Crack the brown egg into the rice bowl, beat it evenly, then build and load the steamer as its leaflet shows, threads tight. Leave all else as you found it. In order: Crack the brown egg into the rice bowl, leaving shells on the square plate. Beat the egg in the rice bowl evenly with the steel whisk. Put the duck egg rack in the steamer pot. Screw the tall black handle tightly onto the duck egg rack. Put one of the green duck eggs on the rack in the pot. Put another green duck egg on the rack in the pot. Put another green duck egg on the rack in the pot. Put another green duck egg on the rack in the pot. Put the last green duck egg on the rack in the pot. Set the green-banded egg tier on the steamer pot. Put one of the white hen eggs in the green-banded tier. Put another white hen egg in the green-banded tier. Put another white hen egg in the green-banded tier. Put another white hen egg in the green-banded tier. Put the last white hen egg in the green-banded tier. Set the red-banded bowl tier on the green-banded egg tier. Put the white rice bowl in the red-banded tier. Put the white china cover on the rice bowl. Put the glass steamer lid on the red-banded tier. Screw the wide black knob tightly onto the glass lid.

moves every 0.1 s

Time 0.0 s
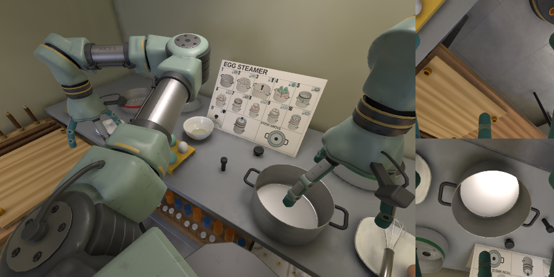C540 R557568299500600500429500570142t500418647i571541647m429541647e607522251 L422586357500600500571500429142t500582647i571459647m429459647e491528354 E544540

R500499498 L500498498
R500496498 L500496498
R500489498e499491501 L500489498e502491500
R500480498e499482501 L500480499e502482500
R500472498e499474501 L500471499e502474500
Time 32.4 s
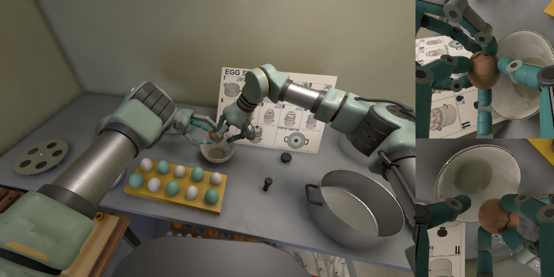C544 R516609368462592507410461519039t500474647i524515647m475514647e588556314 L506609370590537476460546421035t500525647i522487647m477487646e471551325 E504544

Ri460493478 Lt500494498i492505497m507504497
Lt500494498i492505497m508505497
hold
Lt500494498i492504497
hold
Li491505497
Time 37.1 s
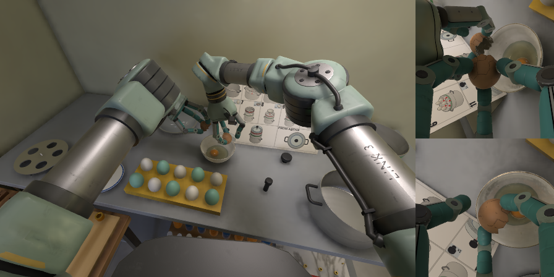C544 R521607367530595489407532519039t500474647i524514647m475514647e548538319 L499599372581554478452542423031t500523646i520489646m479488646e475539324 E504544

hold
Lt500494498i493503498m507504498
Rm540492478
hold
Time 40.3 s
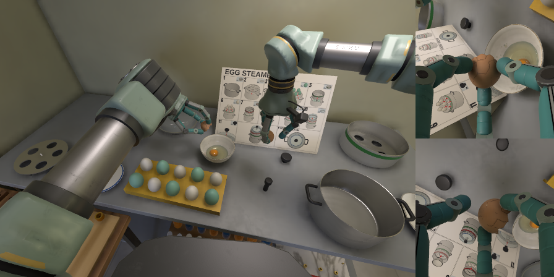C544 R551590351510599495403511520039t500474647i524514647m475514647e597526307 L499599372581554478452542423033t500524647i521488646m479487646e475539324 E504544

hold
Rm540494478
hold
hold
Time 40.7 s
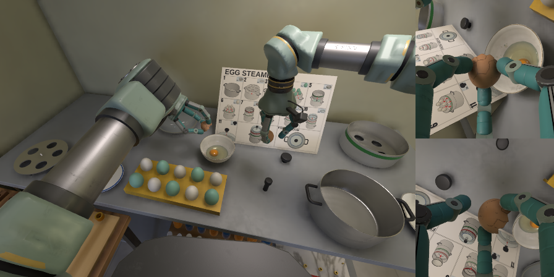C544 R551590351510599495403511520039t500474647i524514647m475514647e597526307 L499599372581554478452542423033t500524647i521488646m479487646e475539324 E504544

R499498499
L499494498
L499484498
L499478498
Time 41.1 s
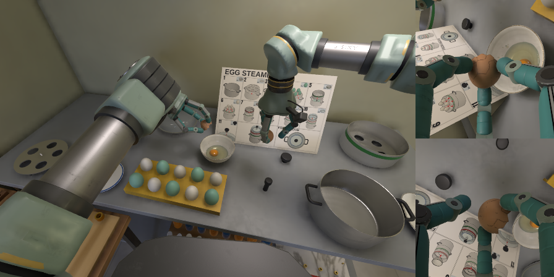C544 R551590351510599495403511520039t500474647i524514647m475514647e597526307 L498598372581554478452542423033t500524647i521488646m479487646e475538324 E504544

Rm541494478 L500482499
L500491498
hold
hold
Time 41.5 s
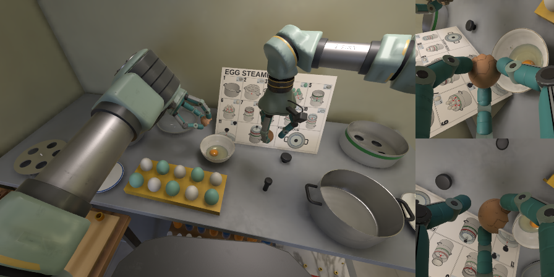C544 R551590351510599495403511520039t500474647i524514647m475514647e597526307 L499593372581554478452542423033t500524647i521488646m479487646e475535323 E504544

hold
hold
hold
L498499499
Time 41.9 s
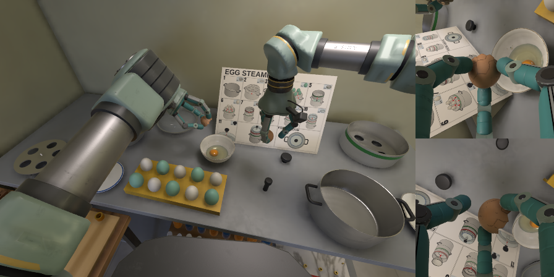C544 R550590351510599495403511520039t500474647i524514647m475514647e597526307 L499593372581554478452542423033t500524647i521488646m479487646e475535323 E504544

hold
hold
hold
hold
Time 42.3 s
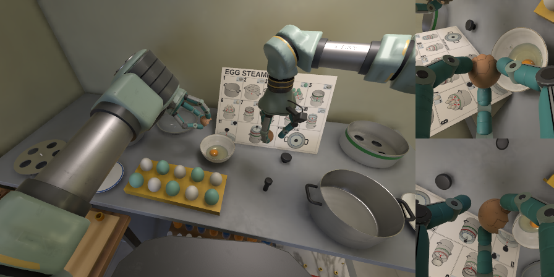C544 R551590351510599495403511520039t500474647i524514647m475514647e597526307 L498593372581554478452542423033t500524647i521488646m479487646e475535323 E504544

hold
B499495499
B496487498
B494477497
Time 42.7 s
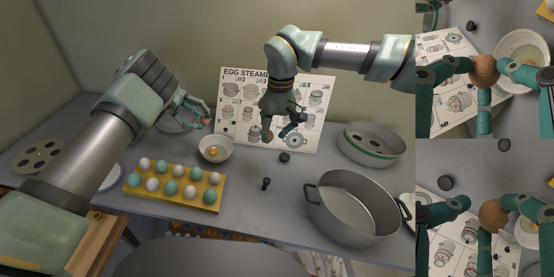C544 R551590351511599495403512520039t500474647i524514647m475514647e597526307 L499594372582554478452542423033t500524647i521488646m479487646e475535323 E504544

B491469495
B489461493
B487453492
B486447491
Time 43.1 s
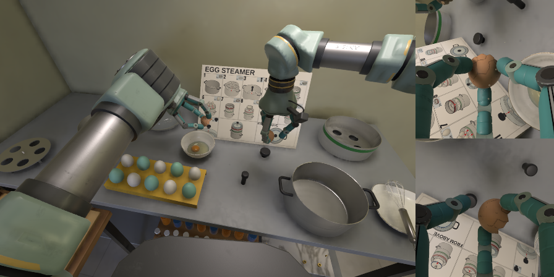C544 R551590351510599495403511520039t500474647i524514647m475514647e598526307 L499593372581554478452542423033t500524647i521488646m479487646e476535323 E504544

B484441490
B482437489
B481433489
B480430488
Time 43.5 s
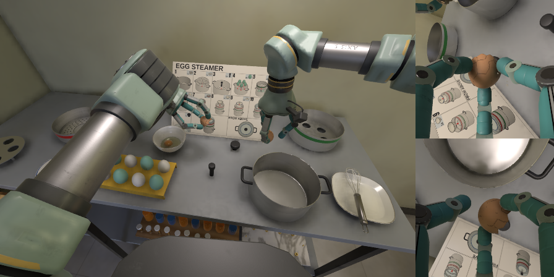C544 R551590351510599495403511520039t500474647i524514647m475514647e593526308 L498594372581554478452542423033t500524647i521488646m479487646e471535324 E504544

B480429488
B480429488
B481430488
B481431488
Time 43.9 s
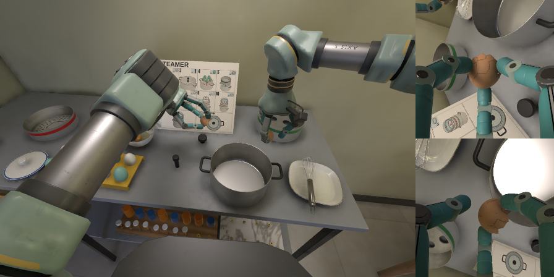C544 R550590352510599495403511520039t500474647i524514647m475514647e593526309 L498593372581554478452542423033t500524647i521488646m479487646e470535324 E504544

B482435489
L498498498 B483439490
B485445491
B486451491
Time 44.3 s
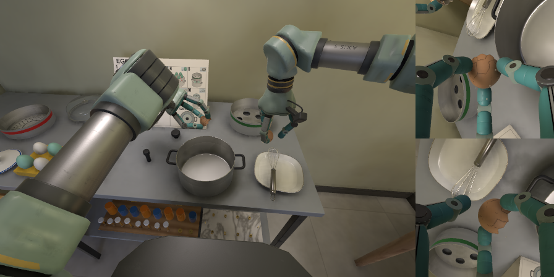C544 R550590352510599495403511520039t500474647i524514647m475514647e593526309 L498593372581554478452542423033t500524647i521488646m479487646e471535324 E504544

B488458493
B490465494
Li496501498m503502499 B493474496
B495483497
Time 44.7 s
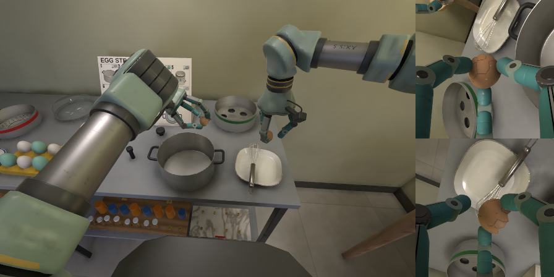C544 R550590352510599495403511520039t500474647i524514647m475514647e595526308 L497593372581554478452542423033t500524647i521488646m479487646e473535324 E504544

B498492499
hold
Lt500496498i495503498m505502498
hold
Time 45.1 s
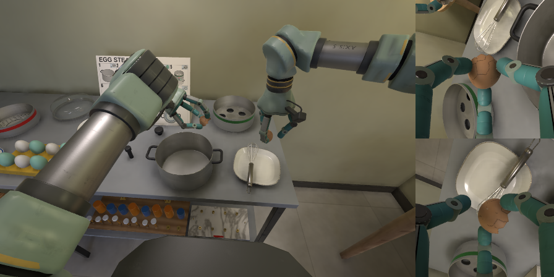C544 R550590352510599495403511520039t500474647i524514647m475514647e596526307 L498593372581554478452542423033t500524647i521488646m478487646e474535324 E504544

Lt500495498m505503498
Lt500495498i493504498m507504498
Lt500494498i493504497
hold
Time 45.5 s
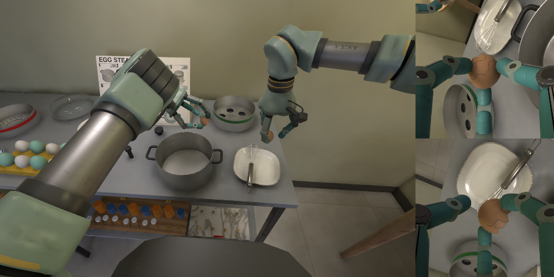C544 R550590351510599495403511520039t500474647i524514647m475514647e596526307 L498593372581554478452542423032t500523646i521488646m479487647e474535323 E504544

hold
hold
hold
Lt500496498i495504498
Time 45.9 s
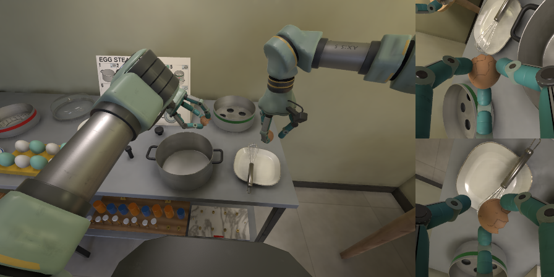C544 R551590351510599495403511520039t500474647i524514647m475514647e597526307 L498593372581554478452542423032t500523646i520488646m479487647e475535323 E504544

hold
Lm506503497
Lt500495499i494503498
Lt500494498i493503497m507504497
